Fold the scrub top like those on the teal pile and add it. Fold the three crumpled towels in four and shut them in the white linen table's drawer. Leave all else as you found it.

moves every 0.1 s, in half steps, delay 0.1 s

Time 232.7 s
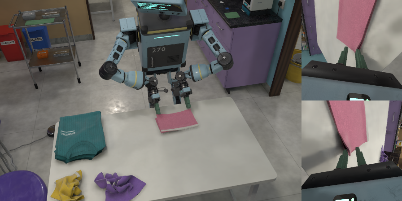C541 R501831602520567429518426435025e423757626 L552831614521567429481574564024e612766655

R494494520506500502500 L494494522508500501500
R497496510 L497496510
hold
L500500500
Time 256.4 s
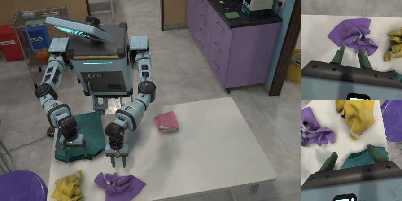C541 R391797493500600495400500504094e347747559 L448803476499598479400500504044e486746557

hold
hold
hold
hold
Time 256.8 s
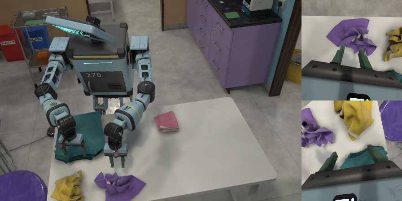C541 R391797494500600494400500504094e346747559 L448802476499598479400500504044e485746555

hold
hold
L504500500
L516508499498496500500
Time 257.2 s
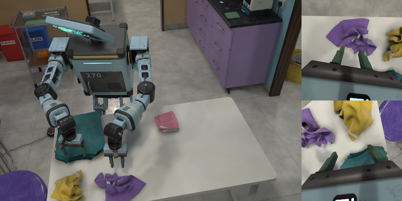C541 R391797494500600494400500505094e346747559 L448802476499598479400500505044e485746555

L534516499494492500497
L556524497492488499507
L573530496490484501505
L581536496488482501500
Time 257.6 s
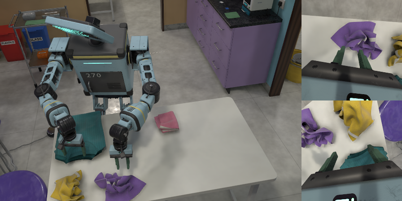C541 R391797494500600494400500505094e346747559 L457806476501597475400501498041e492748556

L581534494488482499506
L571536494490484499500
L557540495492488499500e531512513
L533548495494492500500
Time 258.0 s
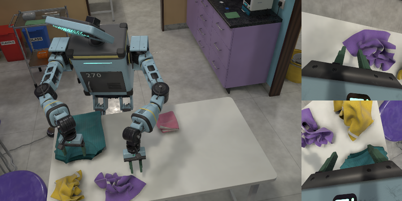C541 R391797494500600494400500505094e346747559 L473814475505594467401500485036e504752560

L515550491
L505554492498500500500
L503552490
L503552492496500500500
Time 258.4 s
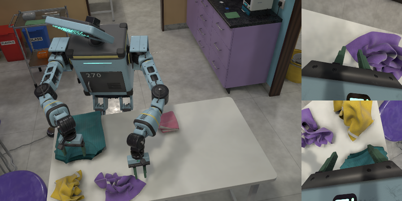C541 R391797494500600494400500505094e346747559 L476825473506594465401500483036e504757561

L503550492496500500500
L502542494
L502530494
L502516498
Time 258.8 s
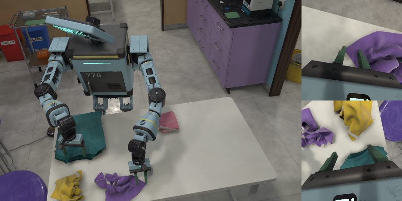C541 R391797494500600494400500505094e346747559 L477834472506593464401500483036e499763561

L500504498498500500500
hold
hold
L500502500
L500504500
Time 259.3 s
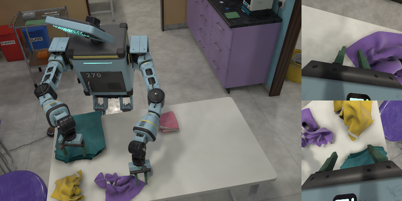C541 R391797494500600494400500505094e346747559 L477836471506593463401500483036e498764561

hold
hold
hold
L500502500
L500504500
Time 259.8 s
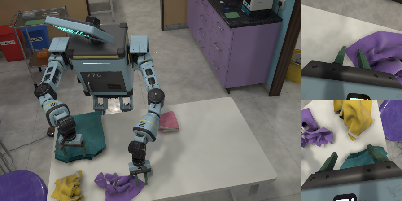C541 R391797494500600494400500505094e346747559 L477836471506593463401500483036e498764561

hold
hold
L498502500500500500494
L496502500500500500490
hold
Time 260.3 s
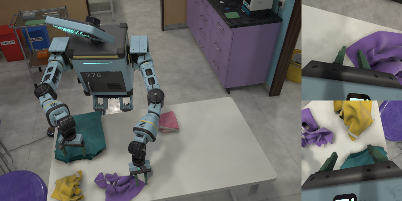C541 R391797494500600494400500505094e346747559 L477837471506593463401500483034e498764561

L496502500500500500494
hold
L496502500500500500495
L496502500
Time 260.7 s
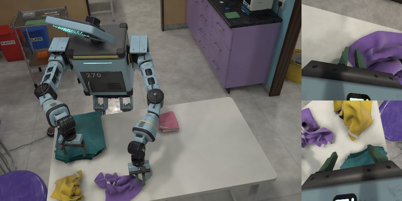C541 R391797494500600494400500505094e346747559 L476837471506593463401500483020e497764561

L494502500500500500495
hold
L496502498502500500497
L496502498
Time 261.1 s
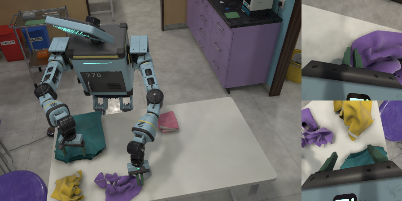C541 R391797494500600494400500505094e346747559 L475837471506593463401500483010e496764561

L494502500
L496502500
L496502500
hold
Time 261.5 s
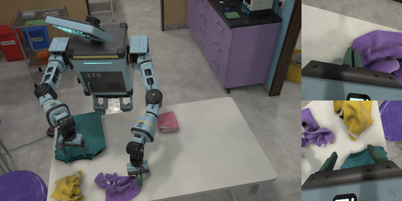C541 R391797494500600494400500505094e346747559 L474837471506593463401500483006e495764561

hold
hold
R500498504498494500503 L498490504
R499494512496486500493 L495474510
R498490520494478500500 L495454516e540470501
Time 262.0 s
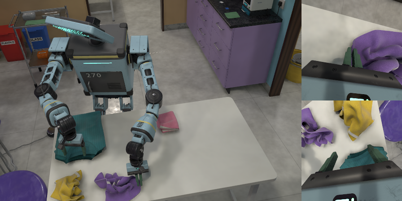C541 R391797494500600494400500503094e345747559 L474836471506593464401500483006e496764561

R500488526492472499490 L492440521
R500486528490468499500 L494436526
R500486526490468497496 L494438526500500500500
R500488526490468497500 L494436524
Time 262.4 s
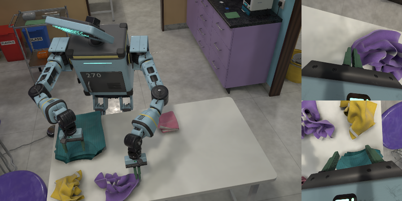C541 R391794499502599488401500483081e336749561 L472825476506593463401500483005e505758562

R500488526490470497500 L492436523498502500500
R498486522488472495500 L494430524496504500500
R497486518487474491496 L496430528494506500500e537462511
R497488516487474489500 L496428528494506500500
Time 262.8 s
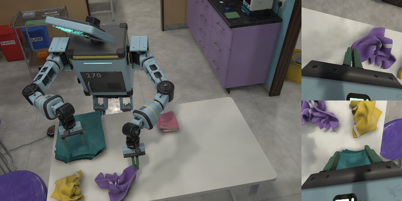C541 R391792504507598482407500464077e326750563 L471813480506592462401500484005e512752564

R497486516487476489500 L496428528494508500500
R499488518487476489500 L496428528494508500500
R499486518485474489497 L498428528494508500500
R497486518485474489507 L496428528494508500500
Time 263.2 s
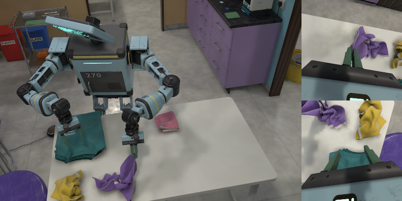C541 R390789507519595474415502447073e317752567 L470797486504590457401500489005e520744567

R497486518487476489500 L494428528494506500500
R499486518487476489500e462504523 L496428528492506499500e521466514
R499486518485474489496e462502525 L496428528492508499500e521464514
R496486520485474489500 L496428528494508500500e517468513
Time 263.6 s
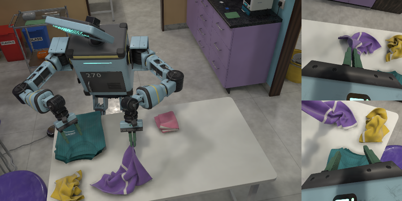C541 R389785512534589468428502430070e308754572 L469780493502587451400500495005e525738570

R498486520487476489497 L496428528494508500500e515472513
R501484514489476487500 L498428528492506499500e517472515
R503486510491476483500 L502428526490506501500
R505488508491478483500 L504428524490508501500
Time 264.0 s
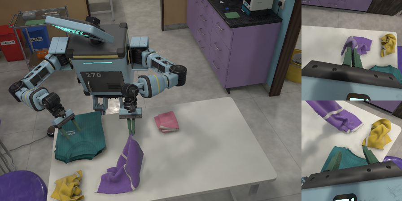C541 R389782515545583467441500419065e301755577 L468766499500585447400500500005e529732573

R507486507493478483496 L502426524490508501500
R507486507493478481500 L504426526490508501500
R505486506493478481500 L504426526488508501500
R505486508493478481500 L504426526488506501500e518472522
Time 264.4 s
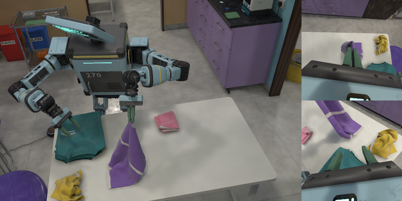C541 R390779517561574472456502410061e298758580 L468750504497580440400500505005e533727577

R507486509493478481497 L502426526488508501500
R507486509493478483500 L504426524490508501500
R505484508493480483500 L504424524488508501500
R505486508493480481500 L504426526488506501500
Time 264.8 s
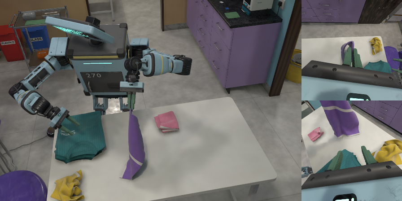C541 R391776519576562481473502404058e297762582 L469732511492574433401500512005e536722581

R505486510493478481497 L502428526490506503500
R505488508495482486507 L500442520492506501500
R504492506497488490500 L503460512494504500500
R502496502498494496500 L502478506496502500500
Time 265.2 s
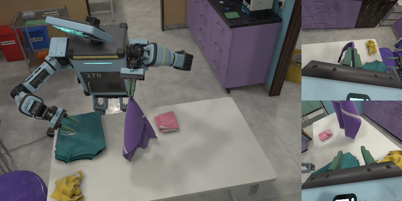C541 R392773521585552490488501401055e298766584 L469718516488568428401500516005e537718584

hold
hold
R500500500500500500500 L500500500
hold
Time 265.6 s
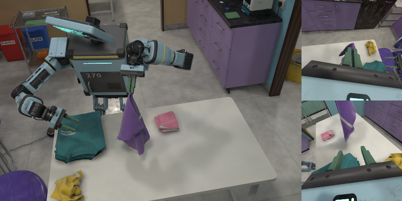C541 R392772522586550492491500400055e298767583 L470715517487567427402500517005e537717585

hold
hold
hold
hold
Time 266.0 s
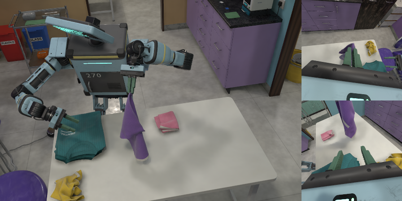C541 R392772522586550492491500400055e298767583 L470715517487567427402500517005e537717585

hold
hold
hold
hold
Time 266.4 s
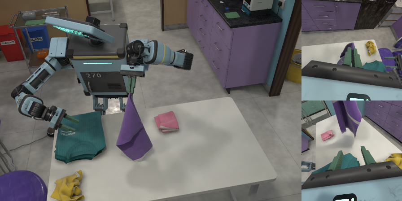C541 R392772522586550492491500400055e298767583 L470715517487567427402500517005e537717585

hold
hold
hold
hold
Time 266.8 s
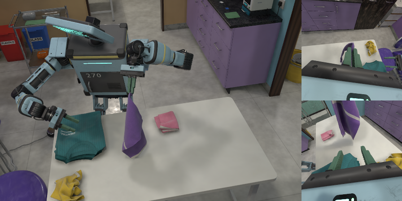C541 R392772522586550492491500400055e298767583 L470715517487567427402500517005e537717585

hold
hold
hold
hold
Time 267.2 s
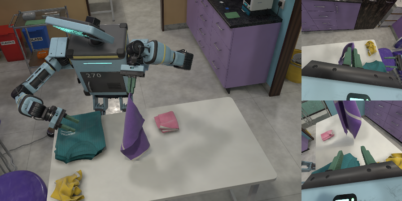C541 R392772522586550492491500400055e298767583 L470715517487567427402500517005e537717585

hold
hold
hold
hold
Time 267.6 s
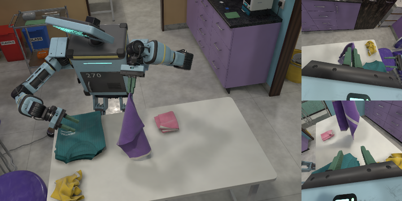C541 R392772522586550492491500400055e298767583 L470715517487567427402500517005e537717585

hold
hold
hold
hold
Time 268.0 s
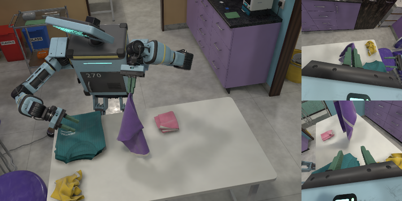C541 R392772522586550492491500400055e298767583 L470715517487567427402500517005e537717585

hold
hold
hold
hold
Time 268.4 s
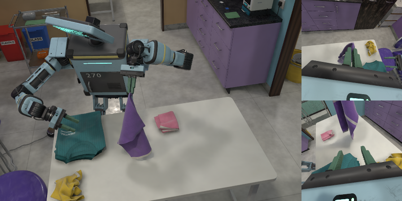C541 R392772522586550492491500400055e298767583 L470715517487567427402500517005e537717585

hold
hold
hold
hold
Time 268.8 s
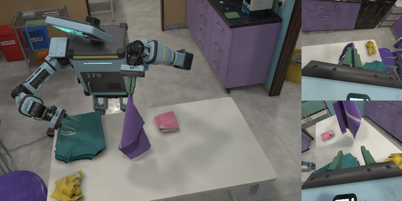C541 R392772522586550492491500400055e298767583 L470715517487567427402500517005e537717585

hold
hold
hold
hold
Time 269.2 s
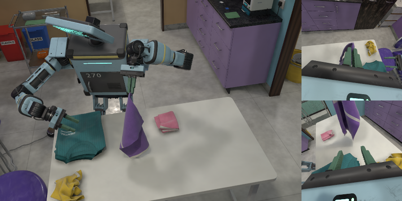C541 R392772522586550492491500400055e298767583 L470715517487567427402500517005e537717585

hold
hold
hold
hold
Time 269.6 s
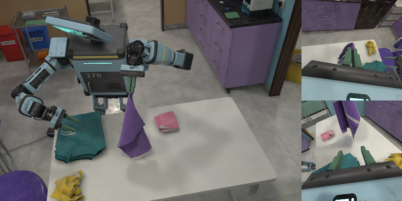C541 R392772522586550492491500400055e298767583 L470715517487567427402500517005e537717585

hold
hold
hold
hold
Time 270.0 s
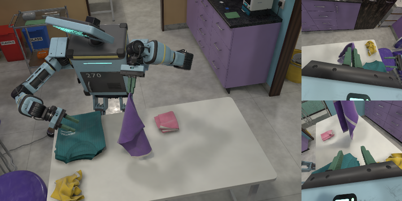C541 R392772522586550492491500400055e298767583 L470715517487567427402500517005e537717585

hold
hold
hold
hold
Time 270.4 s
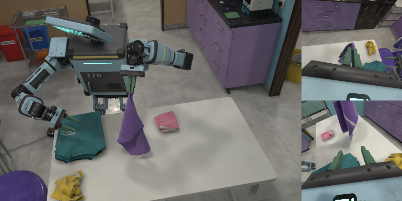C541 R392772522586550492491500400055e298767583 L470715517487567427402500517005e537717585

hold
hold
hold
hold
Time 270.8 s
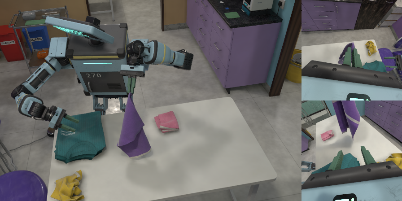C541 R392772522586550492491500400055e298767583 L470715517487567427402500517005e537717585

hold
hold
hold
hold
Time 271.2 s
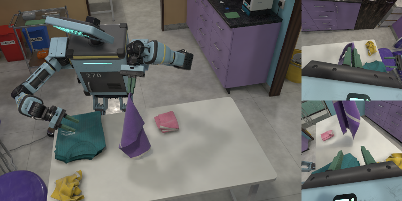C541 R392772522586550492491500400055e298767583 L470715517487567427402500517005e537717585

B499501500
B498503501
R502500500 B497506502
B496509503
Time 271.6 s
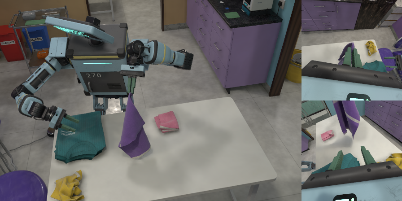C541 R393772522586550492491500400055e299767584 L470715517488567427401500517005e537717585

B494512503
B492515503
B491518504
B490520505
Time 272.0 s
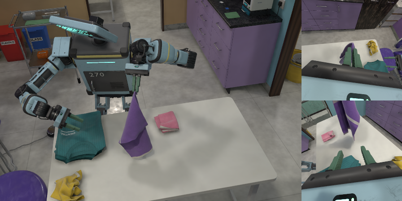C541 R399772524586550493492500400055e304767585 L476715520488567427401500516005e543717588

B488522506
B487524506
B486527507
B485529508
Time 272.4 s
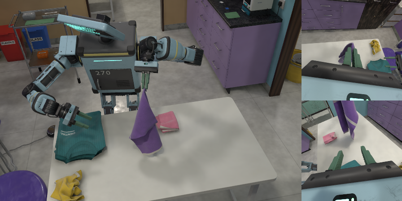C541 R409772527586550494493500400055e315767588 L486715525489567427401500515005e553717595

B484531508
B484533508
B483534509
B482535509
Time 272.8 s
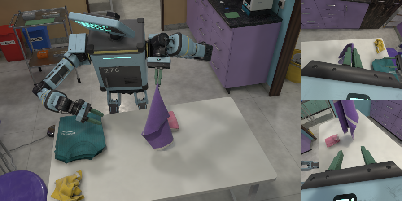C541 R427772535587550496496500400055e330767592 L504715534491567426401500512005e568717605

B481537509
B480538509
B479539510
B479539510
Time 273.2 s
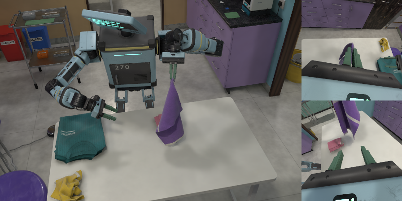C541 R446772542587550499499500400055e347767597 L523715544493567426400500510005e585717617

B480540511
B480540511
B479540510
B479540510
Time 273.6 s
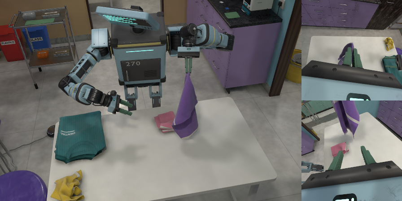C541 R467772552587550501502500400055e367767603 L544715556495567426400500507005e604717630

B479540510
B480539510
B480539510
B481538510
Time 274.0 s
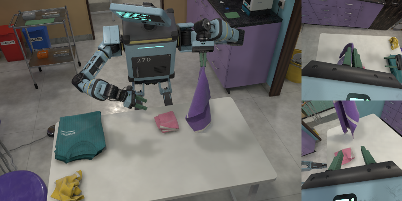C541 R487772562587550504505500400055e385767610 L564715568498567426400500504005e621717644

B481536509
B482534509
B482534508
B483532508
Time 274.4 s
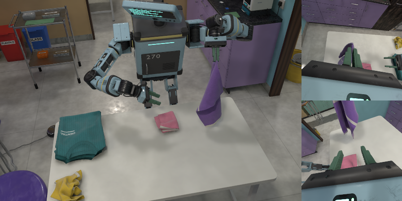C541 R506772572586550506507500400055e402767617 L583715580500567426400500501005e637717658

B485530508
B486528507
B487526506
B488523506
